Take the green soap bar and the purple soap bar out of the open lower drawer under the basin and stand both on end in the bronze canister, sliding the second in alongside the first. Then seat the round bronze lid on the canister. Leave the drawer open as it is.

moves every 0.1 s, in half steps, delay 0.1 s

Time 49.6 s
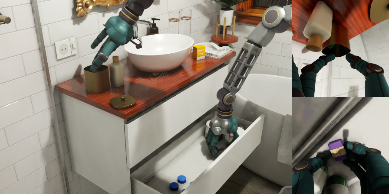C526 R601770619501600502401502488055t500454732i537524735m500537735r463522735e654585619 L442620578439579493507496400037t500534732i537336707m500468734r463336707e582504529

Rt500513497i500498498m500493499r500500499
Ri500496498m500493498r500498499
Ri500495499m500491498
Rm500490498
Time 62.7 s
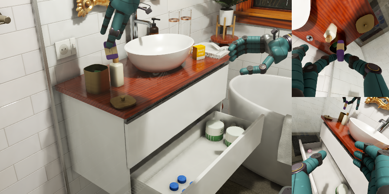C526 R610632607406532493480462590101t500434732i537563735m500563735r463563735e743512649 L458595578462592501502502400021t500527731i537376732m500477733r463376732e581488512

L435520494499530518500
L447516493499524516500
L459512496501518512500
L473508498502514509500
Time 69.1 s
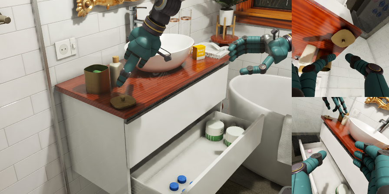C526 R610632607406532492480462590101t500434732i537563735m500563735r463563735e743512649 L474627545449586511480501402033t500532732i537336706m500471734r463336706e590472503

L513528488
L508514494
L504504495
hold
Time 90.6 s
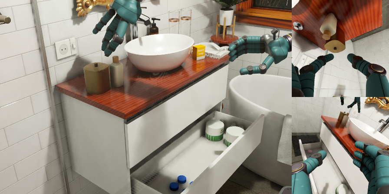C526 R610632607406532492480462590101t500434732i537563735m500563735r463563735e743512649 L459601576450586487528501404048t500540731i537336706m500463734r463336707e588493528

L600470469
L587474472
L570480477
L548484481
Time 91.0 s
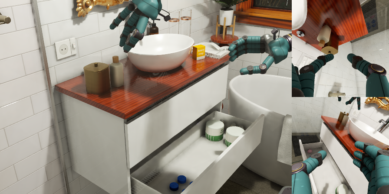C526 R610632607406532492480462590101t500434732i537563735m500563735r463563735e743512649 L478596570449585487527502404048t500540731i537336706m500463734r463336707e604473524

L533490487
L514494492
L504496495
hold
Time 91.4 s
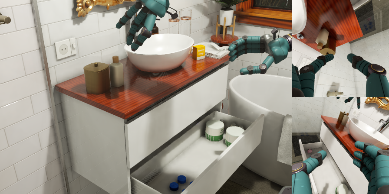C526 R610632607406532492480462590101t500434732i537563735m500563735r463563735e743512649 L484594568450586486528500404048t500540731i537336706m500463734r463336707e609467522

hold
hold
hold
L500498497
L499498498
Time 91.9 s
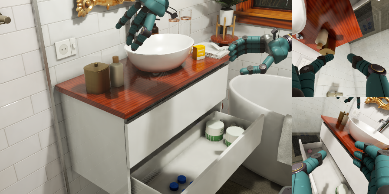C526 R610632607406532493480462590101t500434732i537563735m500563735r463563735e743512649 L484594568451586485528500404048t500540731i537336706m500463734r463336707e608468522

hold
hold
hold
hold
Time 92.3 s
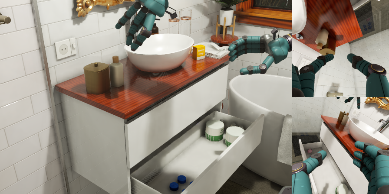C526 R610632607406532493480462590101t500434732i537563735m500563735r463563735e743512649 L484594569451586485528500404048t500540731i537336706m500463734r463336707e608468522

hold
hold
hold
hold
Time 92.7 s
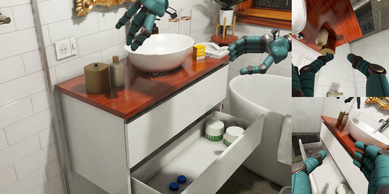C526 R610632607406532492480462590101t500434732i537563735m500563735r463563735e743512649 L484594569451586485528500404048t500540731i537336706m500463734r463336707e608468522

hold
hold
hold
hold
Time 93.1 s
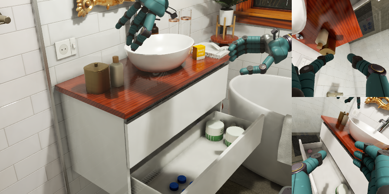C526 R610632607406532492480462590101t500434732i537563735m500563735r463563735e743512649 L484594569451586485528500404048t500540731i537336706m500463734r463336707e608468522

done
